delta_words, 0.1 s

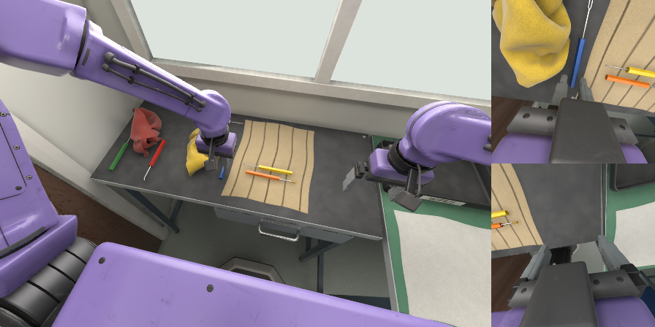R 292 437 200, 0 100 0, 98 0 -22, 94. L -74 511 320, 0 100 0, 98 0 -21, 23. Base. Head 12 58. Camera 1359, 0 85 53, 100 0 0

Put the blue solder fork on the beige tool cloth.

R right 0 L right 2 down 19 near 1 ccw 1 tipleft 1 B500500500
